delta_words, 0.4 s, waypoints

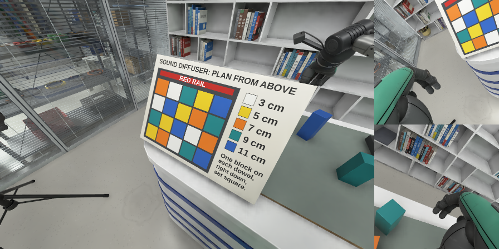R 440 248 491, -9 99 10, 71 0 71, 62, tips 15 8 124, 24 85 125, 6 85 126, -10 41 66, -22 39 59. L -314 138 121, 1 100 0, -20 0 -98, 62, tips 15 -8 124, 24 -86 125, 6 -86 125, -10 -40 66, -21 -39 60. Base. Head 0 22. Camera 391, 0 66 75, 100 0 0

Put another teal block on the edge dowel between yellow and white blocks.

R left 54 down 21 away 66 tipaway 3 cw 13 tipleft 3 open 1t500499500i500500500m500500500r500500500l500500499 L right 0t500500500i500500500m500500500r500500500l500500500 B500500500
